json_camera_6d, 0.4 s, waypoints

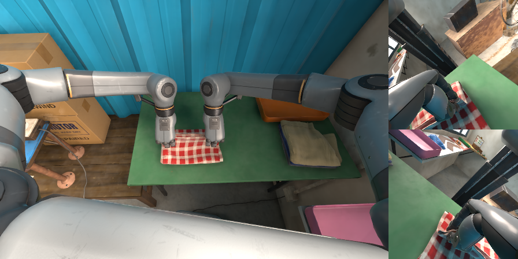R 82 39 644, 0 39 92, 3 92 -39, 0, tips 16 32 122, 23 46 123, 6 46 124, -13 48 121. L -111 42 640, 0 37 93, -2 -93 37, 0, tips 15 -32 123, 23 -45 123, 6 -45 124, -13 -48 121. Base. Head 8 58. Camera 640, 0 -53 -85
{"right": {"position": [0.082, 0.039, 0.644], "rotation": [0.999, -0.030, 0.011, 0.032, 0.921, -0.388], "gripper": 0.000, "thumb": [0.016, 0.032, 0.122], "index": [0.023, 0.046, 0.123], "middle": [0.006, 0.046, 0.124], "ring": [-0.013, 0.048, 0.121]}, "left": {"position": [-0.111, 0.042, 0.640], "rotation": [-1.000, 0.023, -0.010, -0.025, -0.927, 0.374], "gripper": 0.000, "thumb": [0.015, -0.032, 0.123], "index": [0.023, -0.045, 0.123], "middle": [0.006, -0.045, 0.124], "ring": [-0.013, -0.048, 0.121]}, "base": [0.000, 0.000, 0.000], "head": [0.140, 1.012]}

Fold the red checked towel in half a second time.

{"right": {"position": [0.080, 0.030, 0.677], "rotation": [0.999, -0.030, 0.012, 0.033, 0.913, -0.406], "gripper": 0.000, "thumb": [0.020, 0.059, 0.110], "index": [0.022, 0.031, 0.116], "middle": [0.006, 0.038, 0.119], "ring": [-0.012, 0.048, 0.121]}, "left": {"position": [-0.112, 0.033, 0.673], "rotation": [-1.000, 0.023, -0.010, -0.025, -0.918, 0.395], "gripper": 0.000, "thumb": [0.020, -0.061, 0.111], "index": [0.022, -0.030, 0.115], "middle": [0.006, -0.038, 0.120], "ring": [-0.013, -0.048, 0.121]}, "base": [0.000, 0.000, 0.000], "head": [0.140, 1.011]}
